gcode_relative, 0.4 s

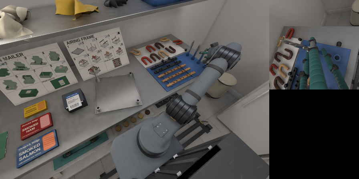R 389 -764 115, 64 -50 -58, -61 -79 0, 52. Base. Camera 4 131 668, 51 -29 -81, -50 -87 0

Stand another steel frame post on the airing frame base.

G91 G1 X5.1 Y-3.1 Z-4.6
